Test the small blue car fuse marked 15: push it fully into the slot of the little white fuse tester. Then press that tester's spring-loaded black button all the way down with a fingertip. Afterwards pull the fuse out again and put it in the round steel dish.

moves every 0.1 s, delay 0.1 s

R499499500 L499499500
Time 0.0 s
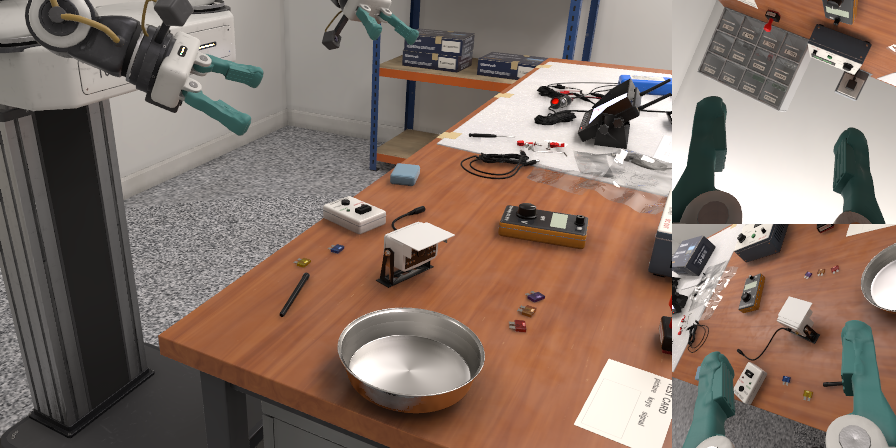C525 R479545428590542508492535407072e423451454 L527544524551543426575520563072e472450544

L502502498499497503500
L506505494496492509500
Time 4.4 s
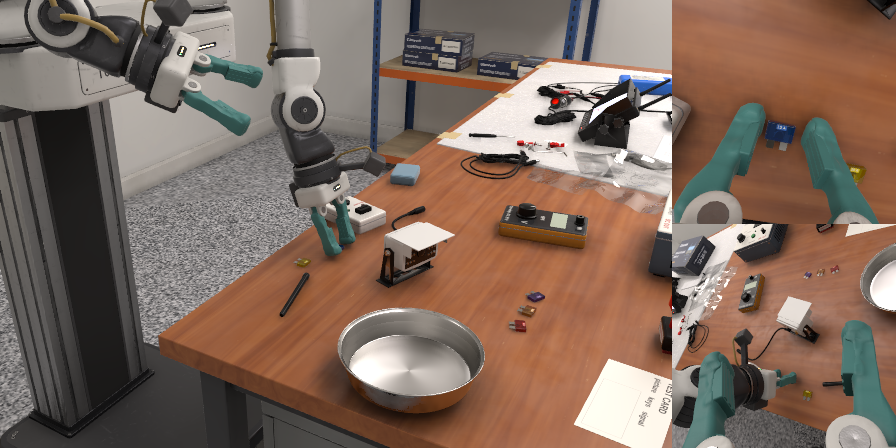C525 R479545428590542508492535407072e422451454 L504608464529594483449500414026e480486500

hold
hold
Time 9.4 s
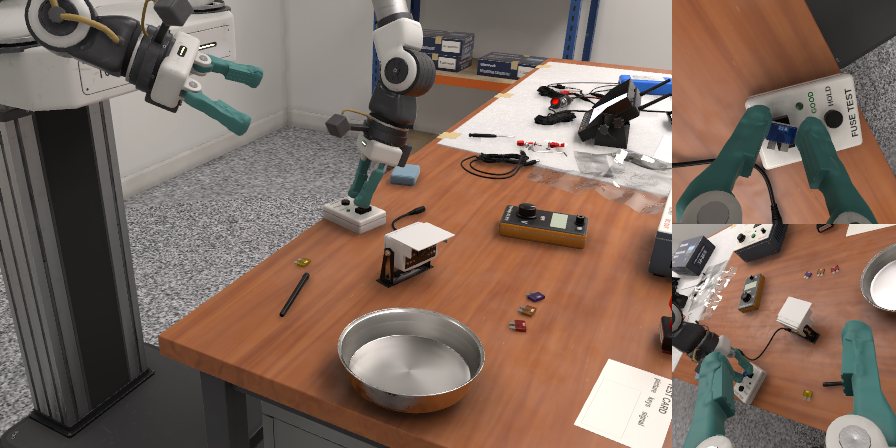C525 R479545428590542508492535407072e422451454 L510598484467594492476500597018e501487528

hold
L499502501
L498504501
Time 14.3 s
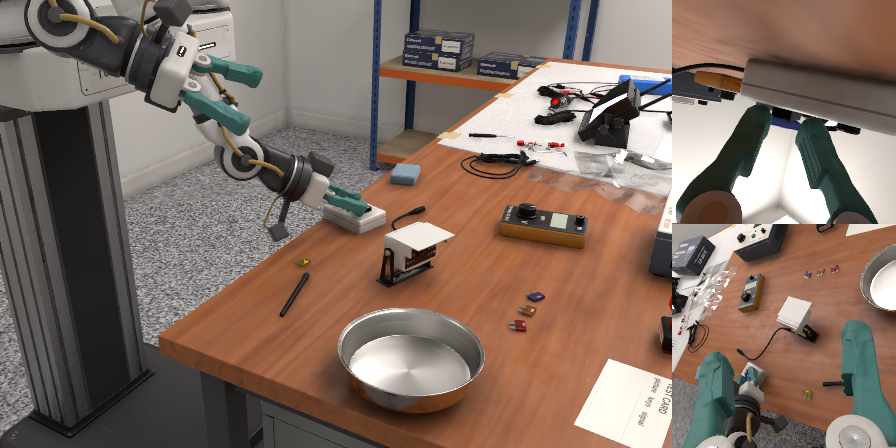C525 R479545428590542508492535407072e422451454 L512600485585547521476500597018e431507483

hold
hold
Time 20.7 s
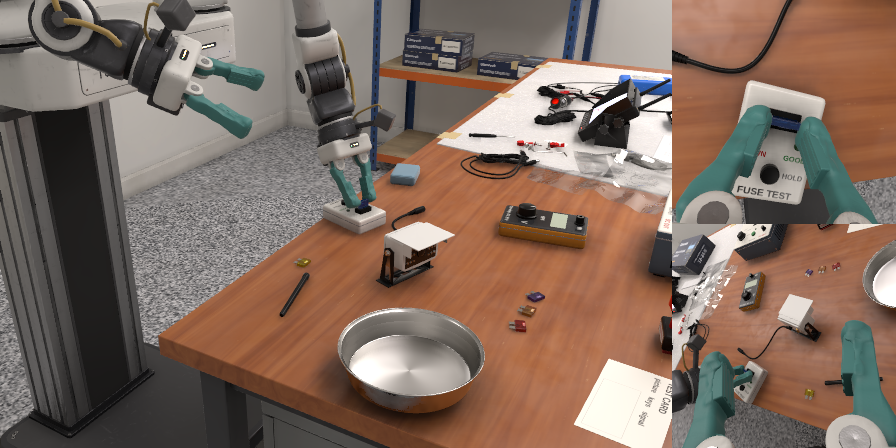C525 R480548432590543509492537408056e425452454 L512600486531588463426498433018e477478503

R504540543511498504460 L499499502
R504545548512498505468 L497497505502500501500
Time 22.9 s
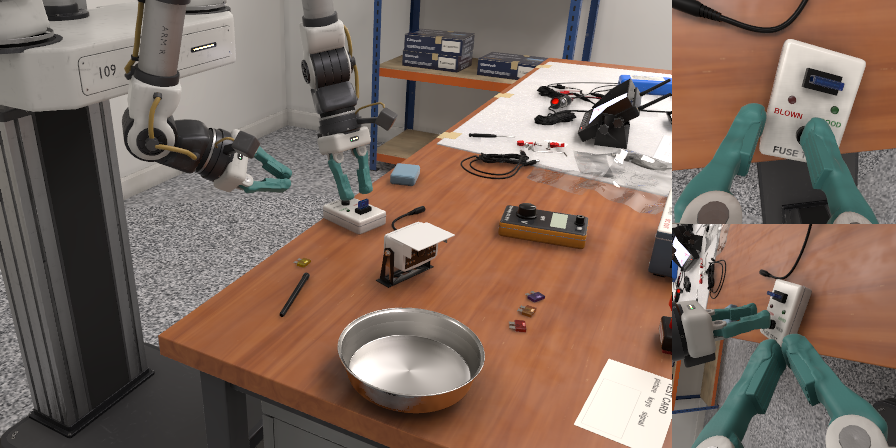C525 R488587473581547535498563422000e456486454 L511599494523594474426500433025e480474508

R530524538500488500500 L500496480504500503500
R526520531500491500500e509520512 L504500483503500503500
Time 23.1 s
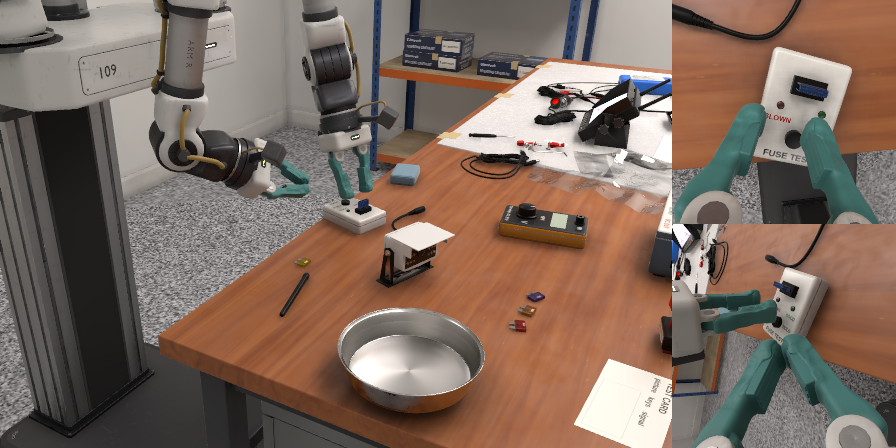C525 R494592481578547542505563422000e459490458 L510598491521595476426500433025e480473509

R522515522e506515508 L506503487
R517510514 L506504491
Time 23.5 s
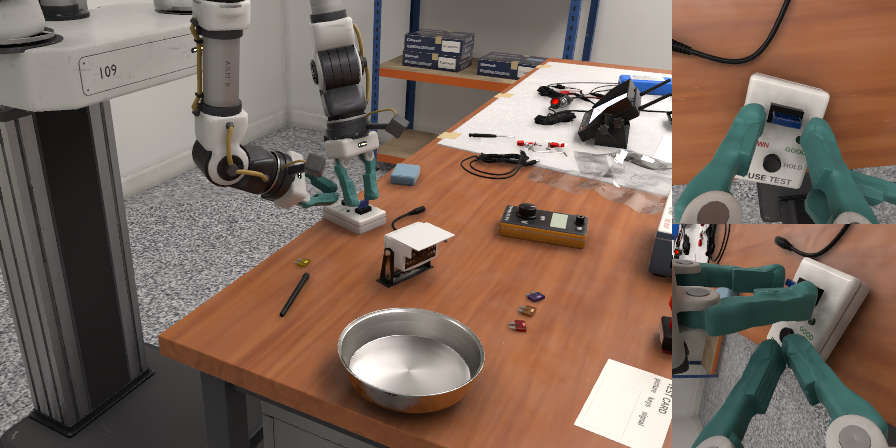C525 R503598489575546547509563423000e461496460 L513600485519596478426500433025e483475510

R504509503499500500500 L500500499
R500508501
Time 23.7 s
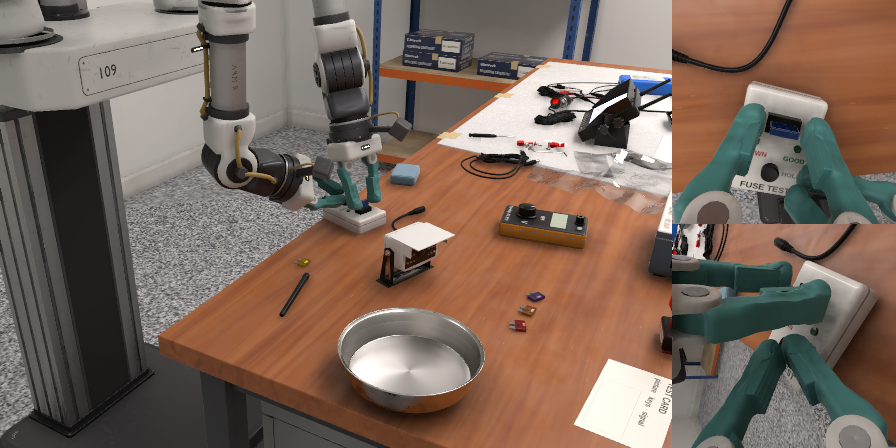C525 R505600490575547547509563423000e461498461 L513600485519596478426500433025e483476510

R499507501
R498507500500500501500
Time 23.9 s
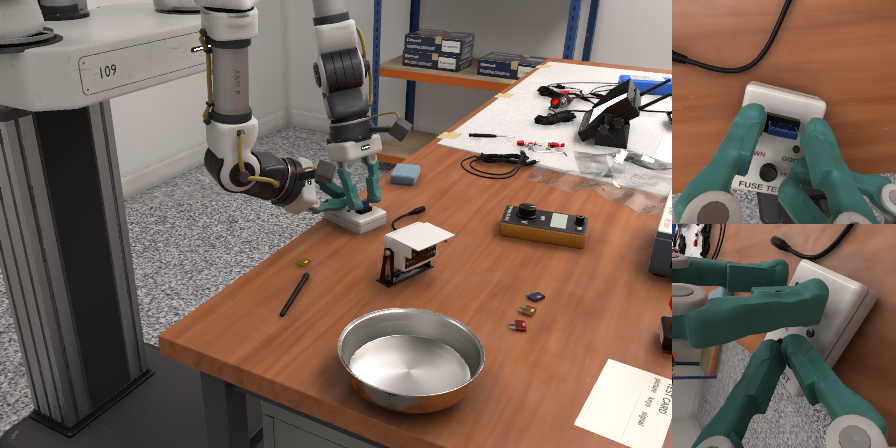C525 R505600490576546547510562422000e461498461 L513600485520596478426500433025e483476510

hold
hold
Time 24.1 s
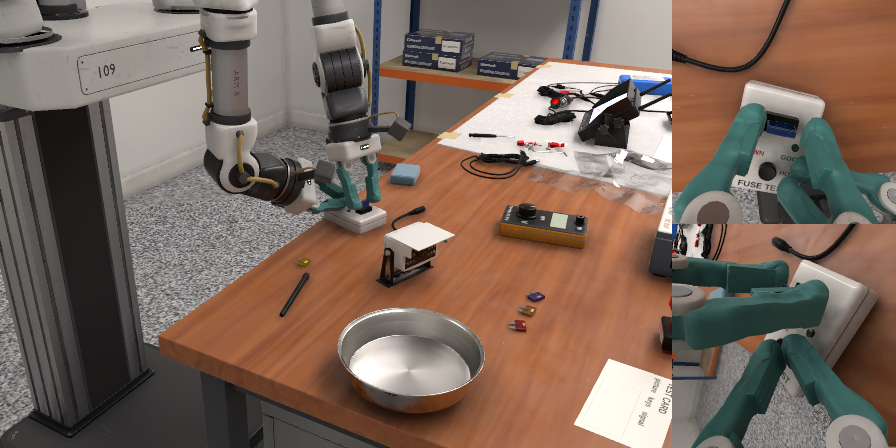C525 R505600490576546547510562423000e461498461 L513600485520596478425500433025e483476510

hold
hold
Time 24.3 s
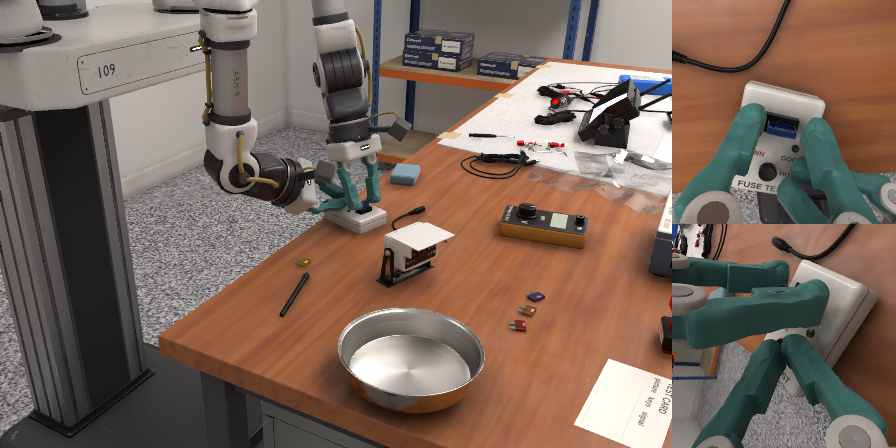C525 R505600490576546547510562423000e461498461 L513600485520596478425500433025e483476510

hold
L500499499
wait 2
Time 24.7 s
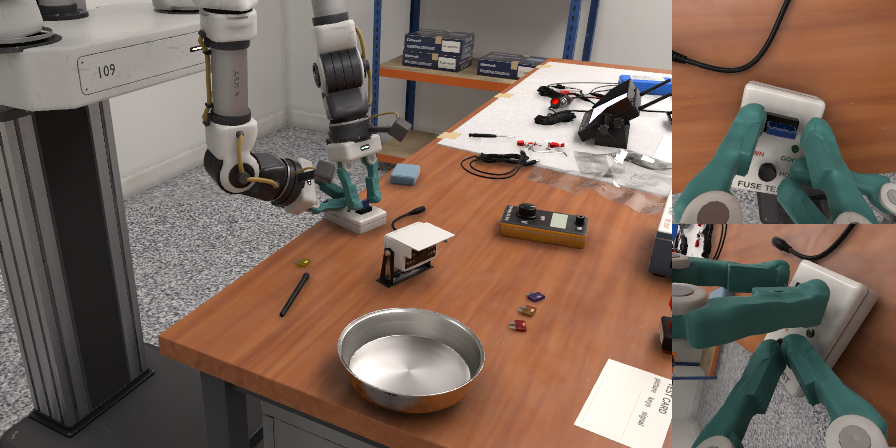C525 R505600490576546547510562423000e461498461 L513600485520596478425500433025e483476510

hold
L500499500500500500490
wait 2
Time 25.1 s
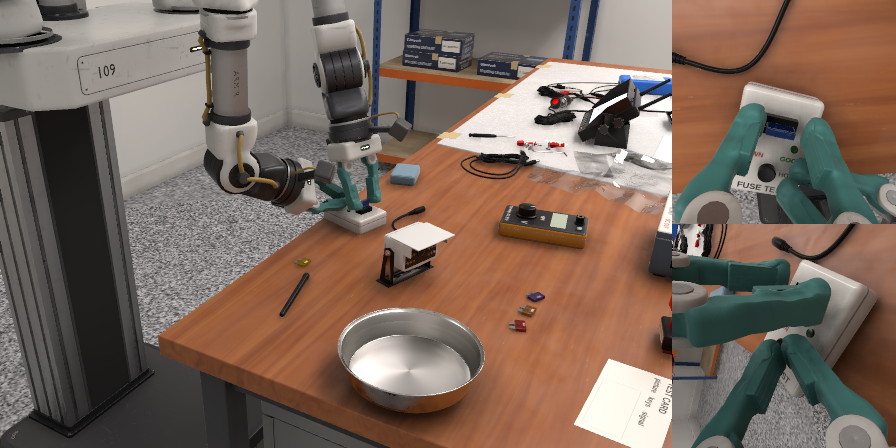C525 R505600490576546547510562423000e461498461 L513600485520596478426500433024e483476510

hold
L499499500500500500493
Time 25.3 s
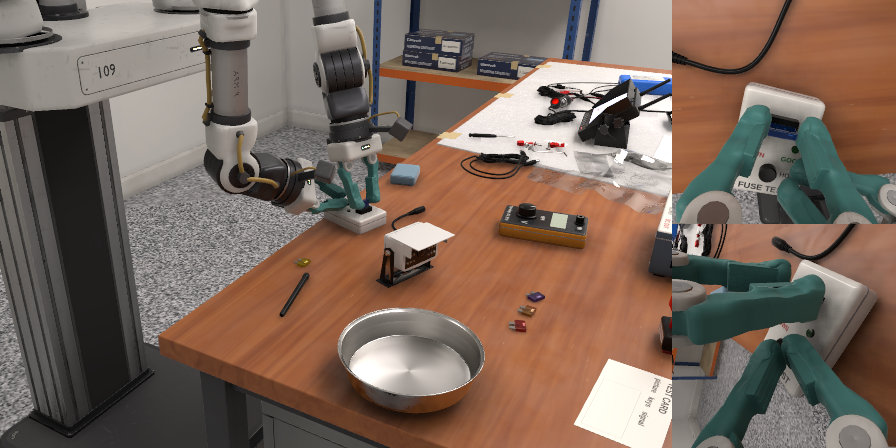C525 R505600490576546547510562423000e461498461 L514600485520596478426500433018e483476510

L499497500
L499495500
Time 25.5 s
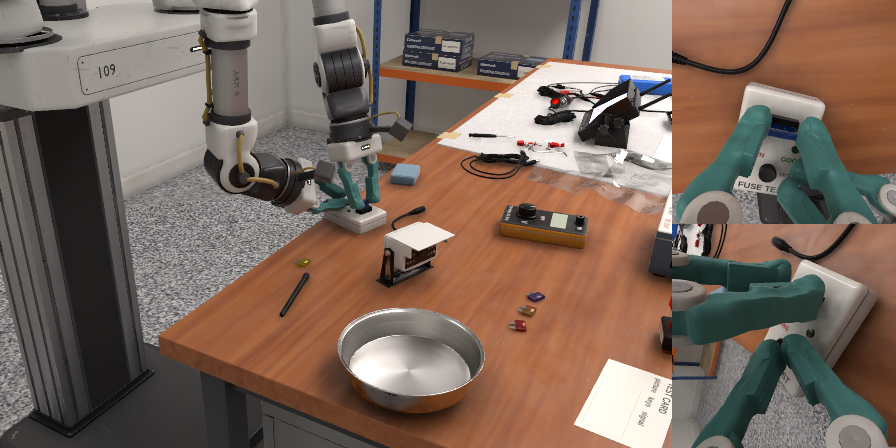C525 R505600490576546547510562423000e461498461 L513600485520596478426500433018e483476510

L499493500
L499489500
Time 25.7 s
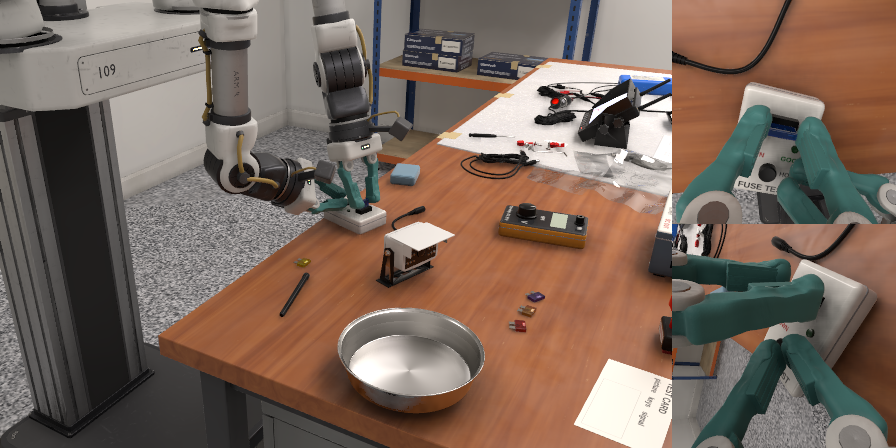C525 R505600490576546547510563423000e461498461 L513599485520596479426500433018e483475510

L499486501
L499485501
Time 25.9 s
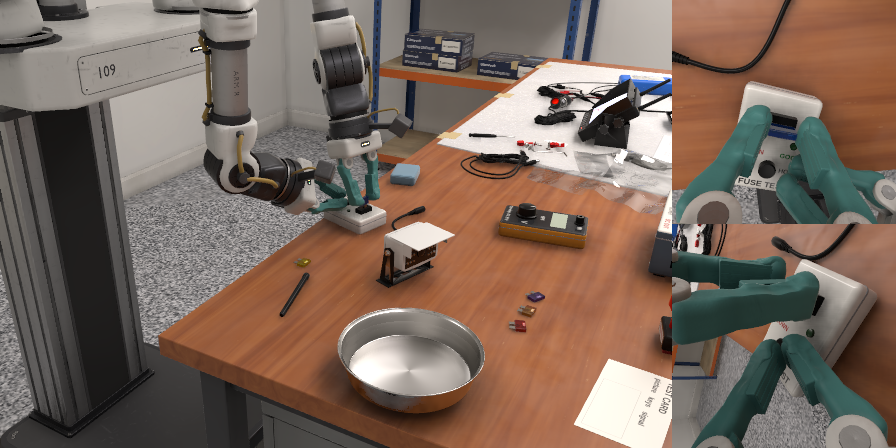C525 R505600490576546547510562423000e461498461 L513596485520596478426500433018e482473512

L500487501
L501490499
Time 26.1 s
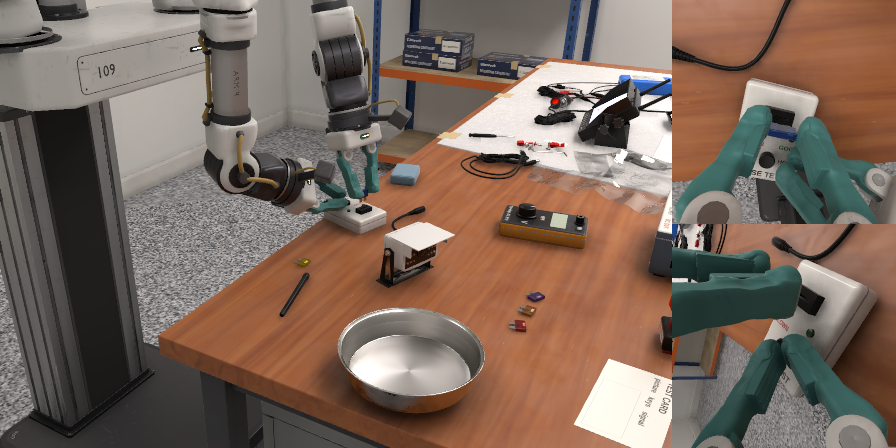C525 R505600490576546547510562423000e461498461 L513594485520596478425500433018e482471513

L500494500
L500498500
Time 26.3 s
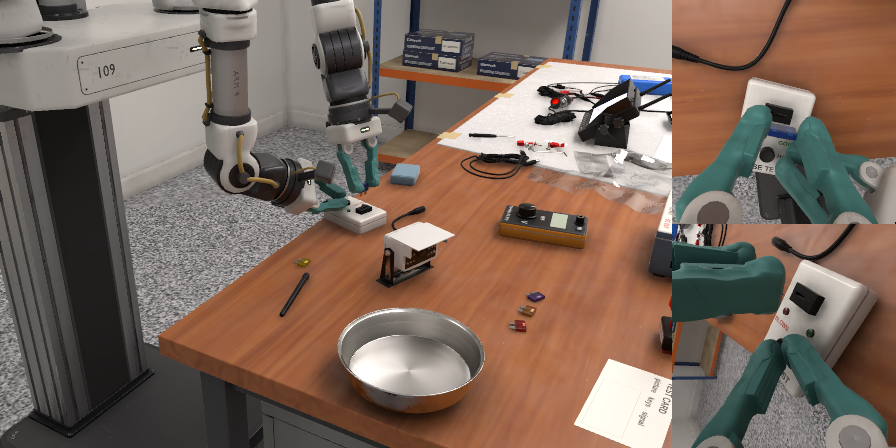C525 R505600490576546547510562423000e461498461 L513592485520596478426500433018e482470514

hold
hold
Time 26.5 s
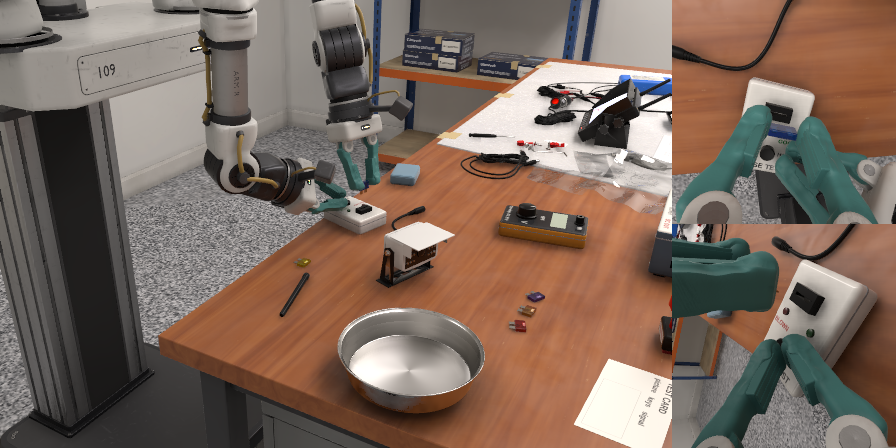C525 R505600490576546547510562423000e461498461 L513592485520596478426500433018e482470515

hold
R499501500 L499498500
R497495499 L499496500
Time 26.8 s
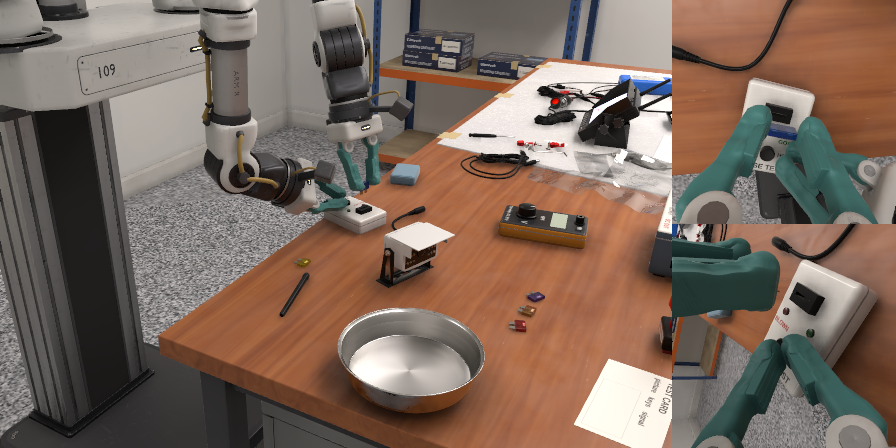C525 R505600490575547547509562422000e461498461 L513592485520596478426500433018e482470515

R488486493500502501500 L499494500
R478477485500504500500 L499491501
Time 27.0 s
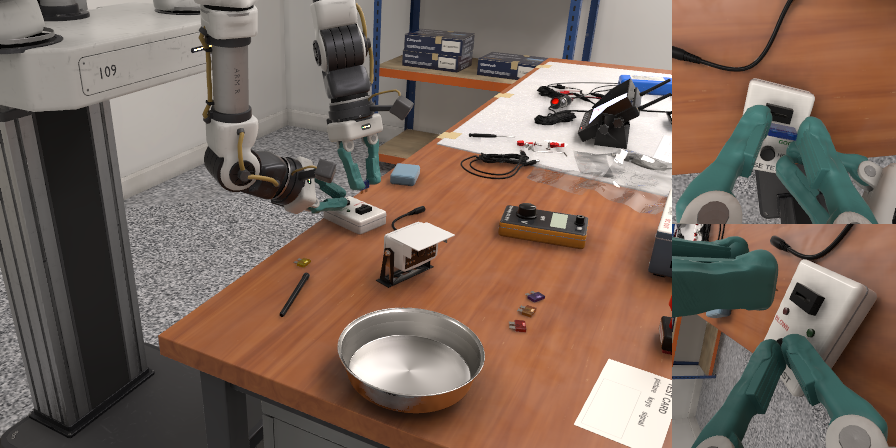C525 R503597488576547545508562422000e461496461 L514591484519596478426500433018e482469515

R468475477500506500500 L499490501
R466476470500508500500 L499491501
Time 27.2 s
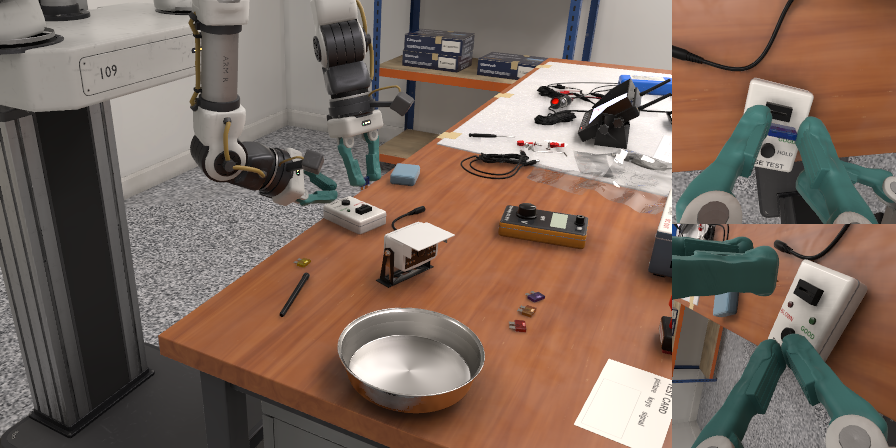C525 R496592484577547542504562422000e459490459 L513589485520596478426500433018e481467517

R481478460500510500500 L499492500
R501478451500512499500e486480479 L499491499
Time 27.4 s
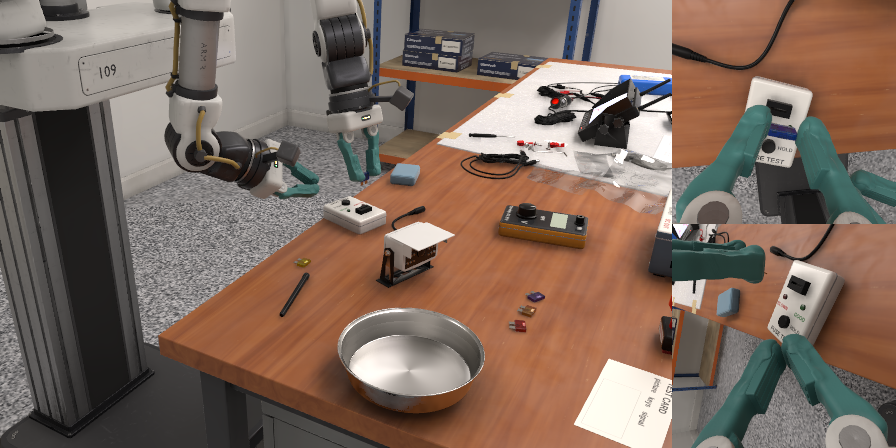C525 R493589478579548538500562422000e457486456 L513588485520596478426500433018e481466518

R516479445500514499500 L500490495499501500500
R521479443500515500500 L500488488
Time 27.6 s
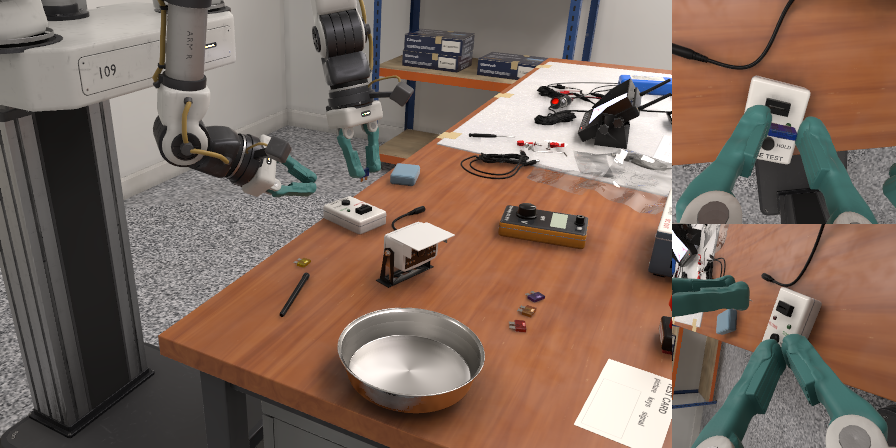C525 R495585468583547531494562422000e454482452 L513586484520596478425500433018e481465519

R523479443500515500500 L501485478498502499500
R523479443500515500500 L501483470497502498500
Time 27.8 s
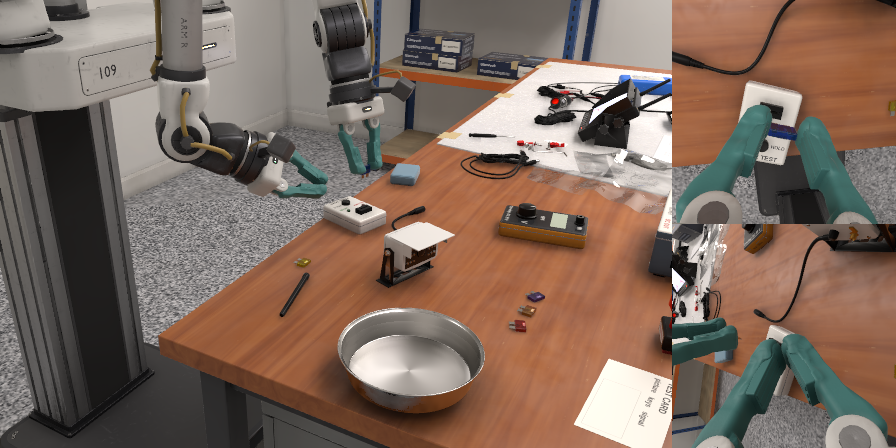C525 R501580454586547521484562423000e451478450 L514583479520595477424500435018e481464520

R523479443500515499500 L502484460496504497500
R522479443500516499500 L502488452494505496500
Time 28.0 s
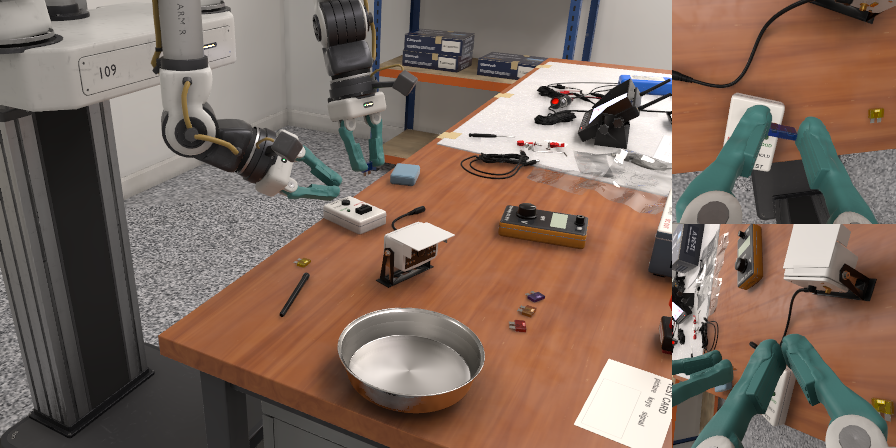C525 R506577443587547512477563426000e449476448 L514580471521594474423499437018e480464519

R515480443500516500500 L502492446493506495500
R505482443500515500500 L502494443492506495500
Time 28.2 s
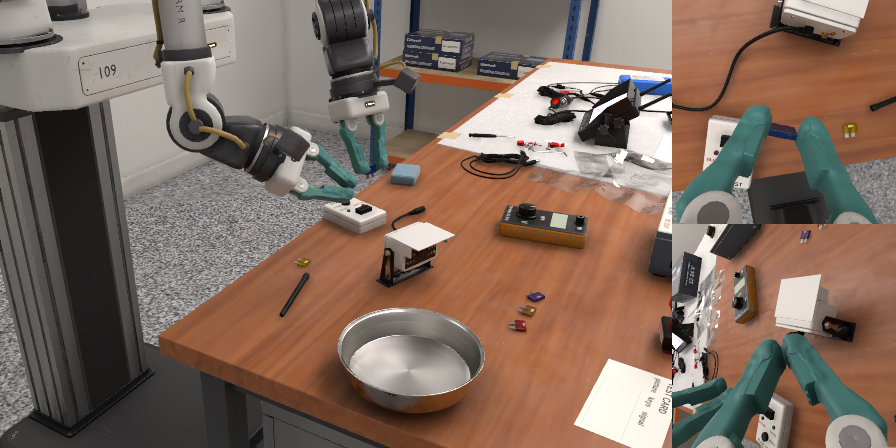C525 R508574434588547505471563428000e447474447 L515579463522593470421499439018e479466516

R491483443500515500500 L502496440492506495500
R479485443499515500500e485491485 L503498438493506495500
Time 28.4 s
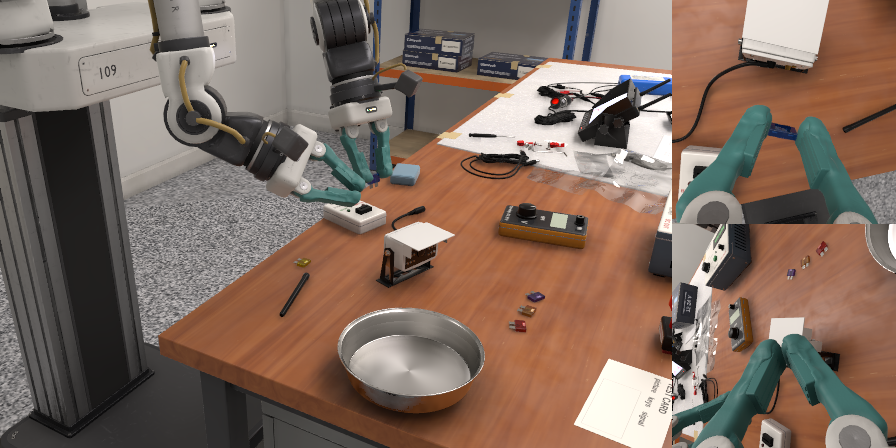C525 R507571423588547497464563431000e444472445 L515578451524590464418498442018e479469512

R473487443499515500500 L503499438493506495500
R471488442499515500500 L503498438493506495500
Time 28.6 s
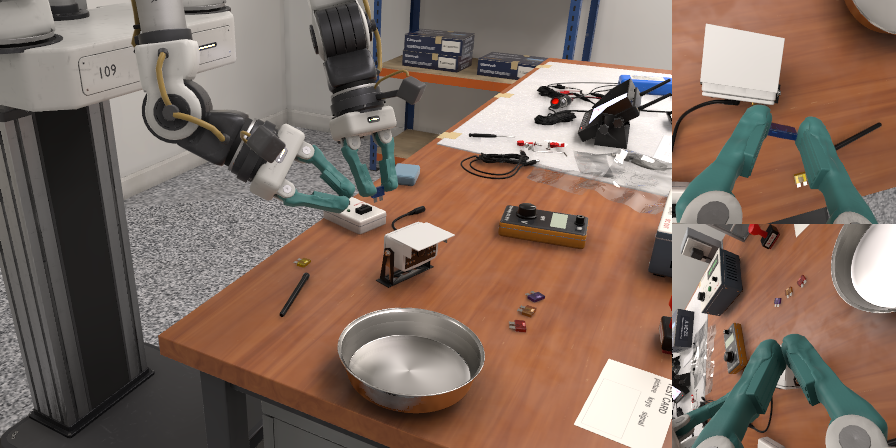C525 R500568409587547485455562436000e441470442 L516578436525588459416499446018e479474507

R472487444500515500500 L503498439493505495500
R471487445500515500540 L503498439493505495500e502537480
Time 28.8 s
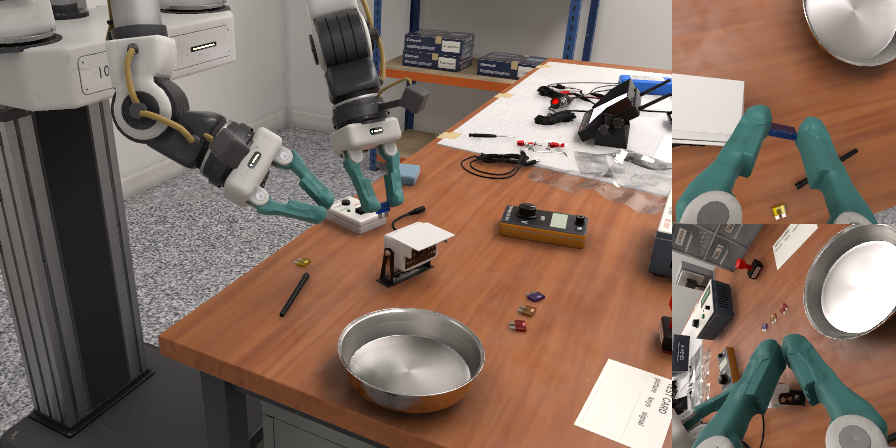C525 R496566401586547479451562439000e438469439 L516578427526586455414499449018e479480503

R466489447500515500540 L503499439493505495500e503543481
R461491450500514500540 L503500442493505495500
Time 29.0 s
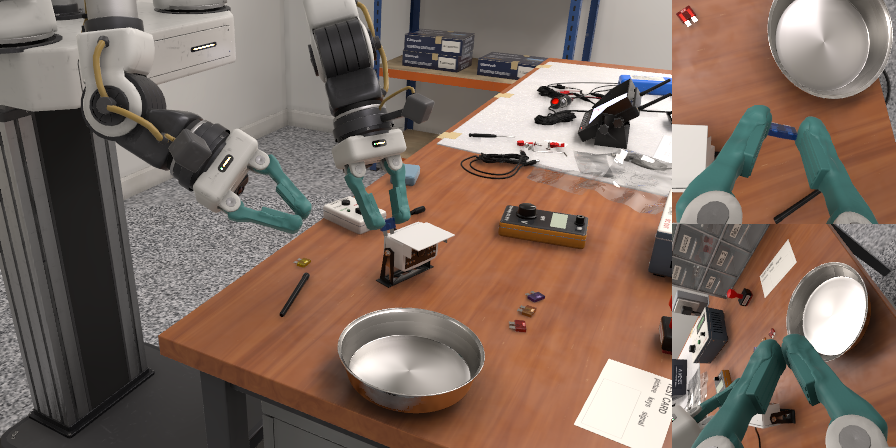C525 R488563387582547469444563446000e435468437 L517578412526583450412499452018e480488499

R457492453499513500540 L502501450494504496500
R455493455499513500540 L502502458496503497500
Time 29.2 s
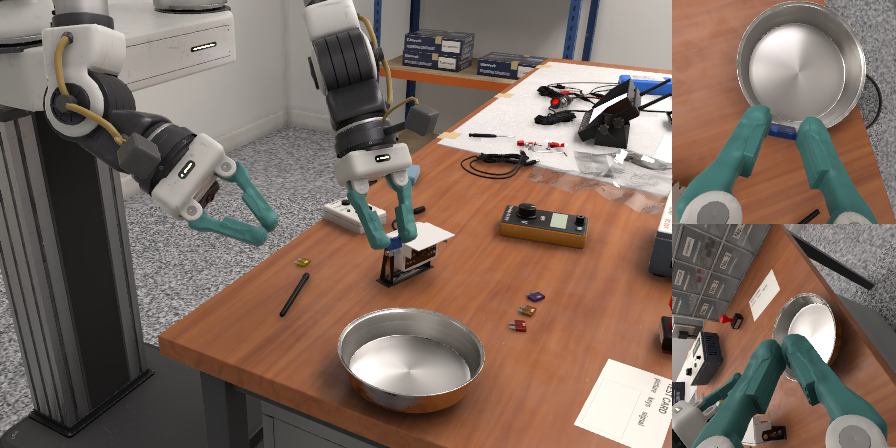C525 R479562378579547462439562451021e432468435 L517578402527580447411500455018e479497496

R454493455499513500540 L502502469497502498500
R455493457500513500526 L502502480
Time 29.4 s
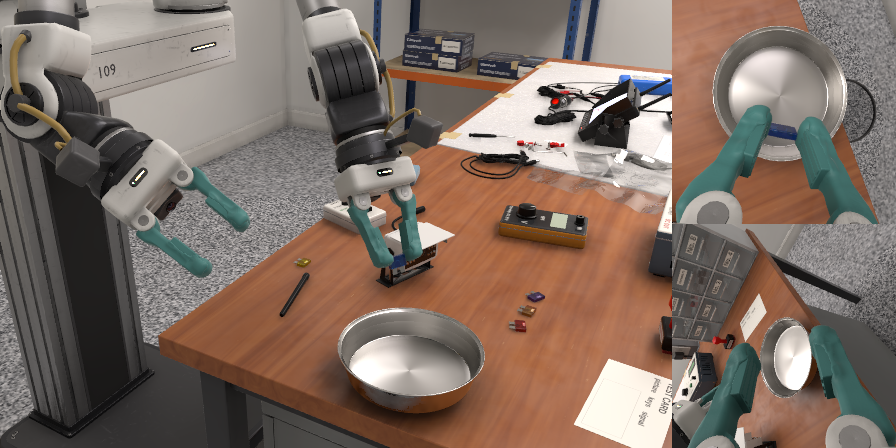C525 R473561371577547456436562455050e430468432 L517579397527580446410500455018e478506493

R460494463500512500500 L501501490
R468495471500509500500
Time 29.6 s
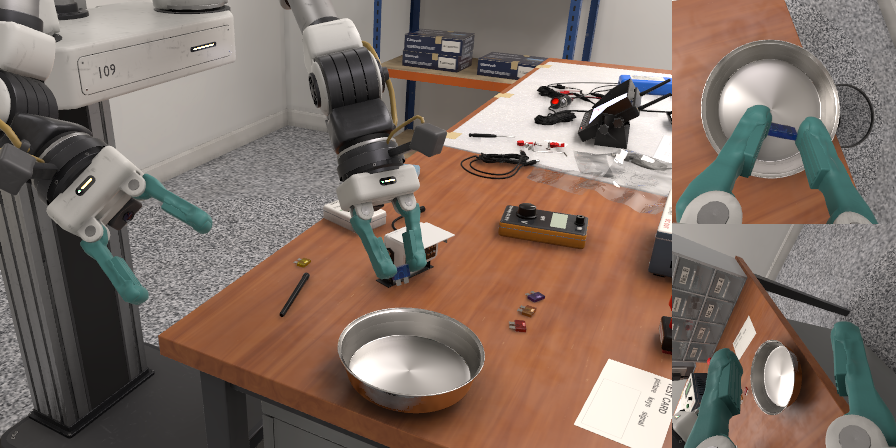C525 R463560362572547449432563462061e427468430 L518579394527579445410500456018e476512492

R482496484499505500500
R493498494 L499500503
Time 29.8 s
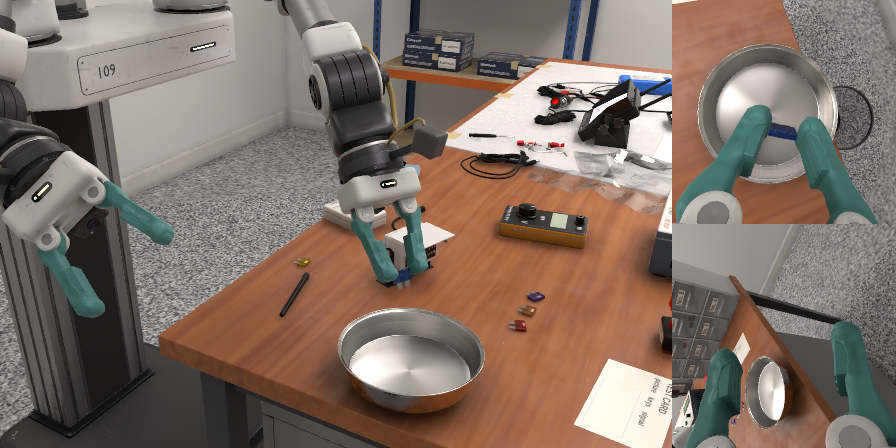C525 R460560359571547447431562463061e426468429 L518579394527579445410500456018e476512492

R499498500500501500500
Re497500498
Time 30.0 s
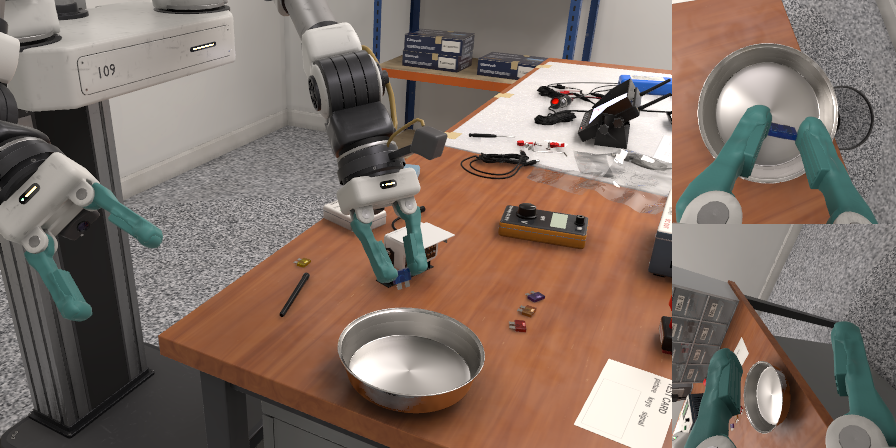C525 R460560359571547447431562463061e426468429 L518579394527579445410500456018e476512492

hold
hold
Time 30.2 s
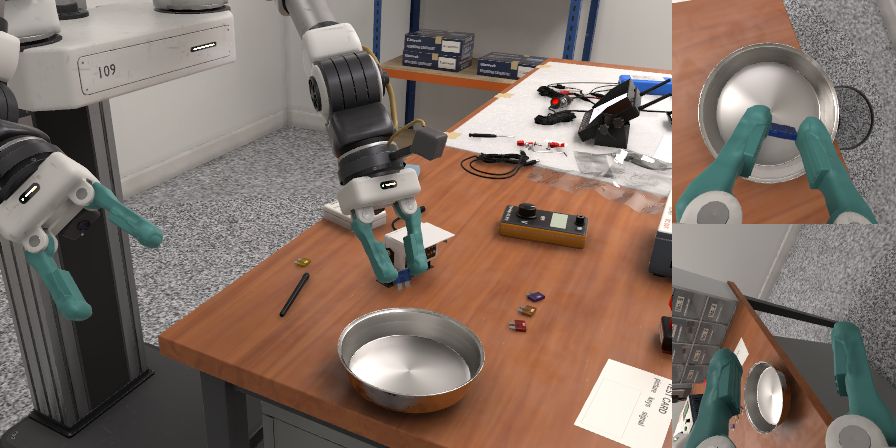C525 R460560359571547447431563464061e425468428 L518579394527579445410500456018e476512492

hold
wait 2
R500498503 L499498504
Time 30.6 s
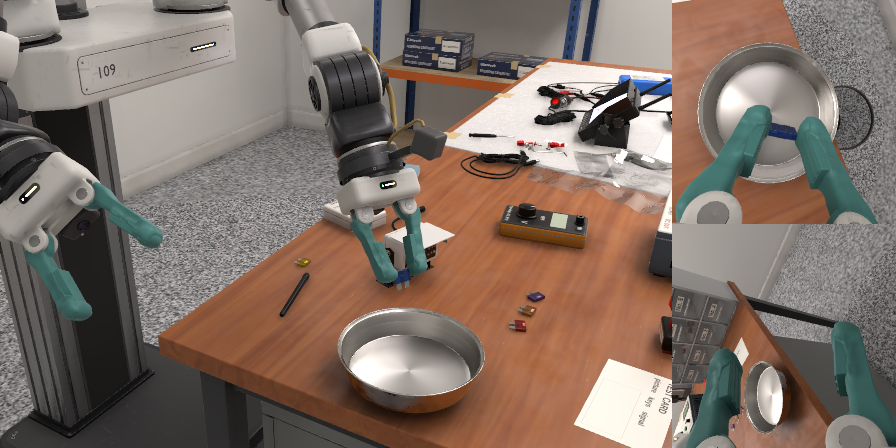C525 R460560359571547447431562464061e425468428 L518579394527579445410500456018e476512492

hold
hold
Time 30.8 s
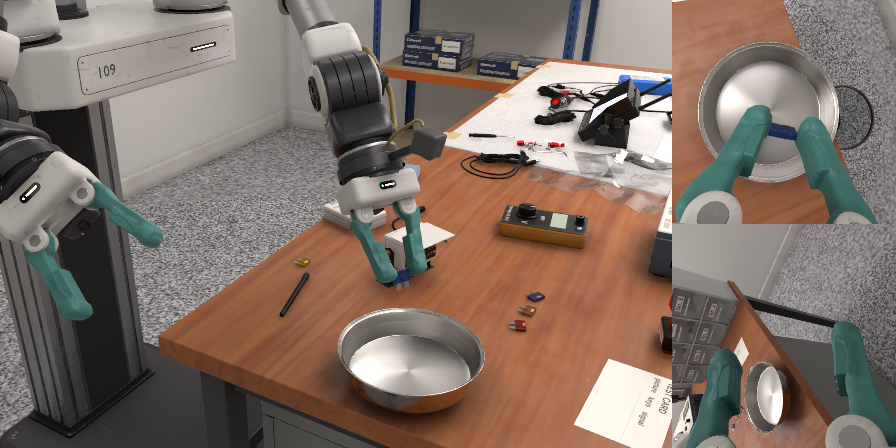C525 R460559360570547447431562464061e425468429 L518579395527579445410500456018e476511492

hold
hold
R499500501 L499501502
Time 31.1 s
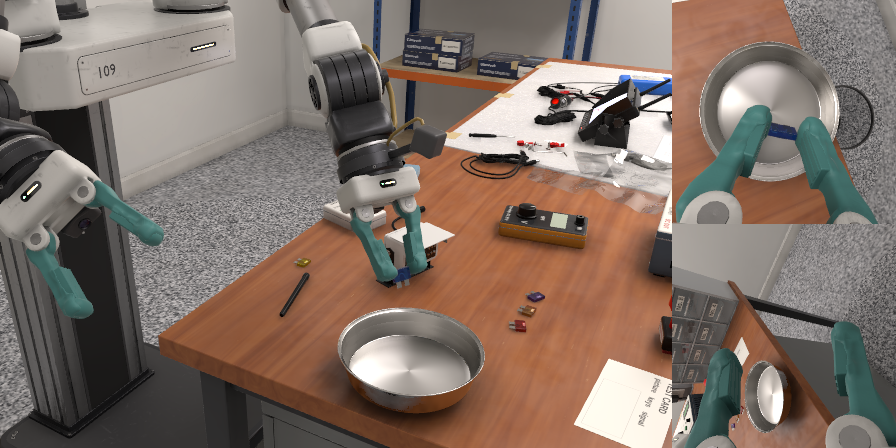C525 R460560359570547447431562464061e425468429 L518579395527579445410500456018e476511492

R499506501e500508500 L499506502e500509500
R499514501e500517500 L499514502e500517500
